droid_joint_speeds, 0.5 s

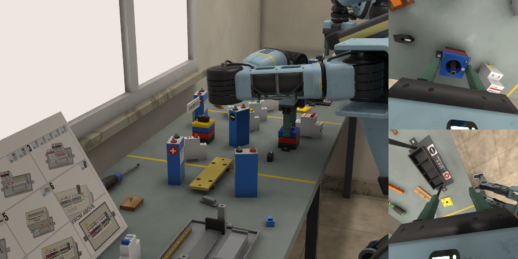R joints 138 80 -93 117 -77 105 -51, 392 -411 1062, 0 1 -100, -100 0 0, 73. L joints 110 30 -90 131 -96 91 -64, 332 83 917, 0 0 -100, 25 -97 0, 62. Torso joints 419. Base. Camera -373 1483 1470, 57 -75 -34, -80 -60 -2

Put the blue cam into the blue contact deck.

[0.00, 0.00, 0.00, 0.00, 0.00, 0.00, 0.00, 0.34, 0.07, -0.02, 0.07, 0.00, 0.11, 0.06, 0.01, 0.34, 0.000, 0.000, 0.000, 0.000]
